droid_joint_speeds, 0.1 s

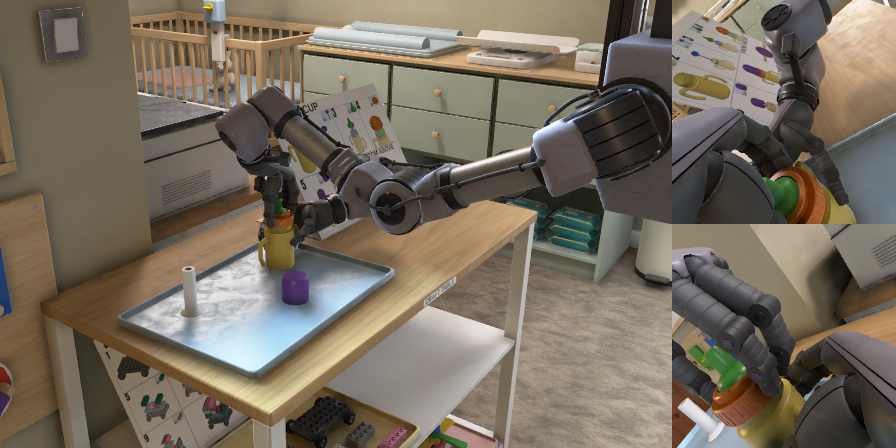R joints 49 -21 39 60 -50 0, 659 182 62, -22 93 -28, 97 23 1, 51, tips 16 15 124, 23 80 126, 5 80 125, -14 80 121, -34 75 110. L joints 58 2 60 39 -106 -64, 657 184 114, 0 0 -100, -21 98 0, 57, tips 17 -10 125, 24 -82 125, 5 -81 126, -12 -43 56, -28 -40 51. Torso joints 402. Base. Camera -207 1194 631, 54 -75 -38, -81 -59 1

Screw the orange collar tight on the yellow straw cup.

[-0.03, 0.00, 0.04, -0.02, -0.01, 0.02, 0.63, 0.000, 0.000, 0.000, 0.000, 0.000, 0.000, 0.000, 0.000, 0.000, 0.000, 0.000, 0.000, 0.000, 0.000, 0.000, 0.07, 0.00, 0.29, -0.02, -0.21, 0.56, 0.26, 0.000, 0.000, 0.000, 0.000, 0.000, 0.000, 0.000, 0.000, 0.000, 0.000, -0.010, 0.010, 0.000, 0.000, 0.000, 0.000, 0.000, 0.000, 0.00]
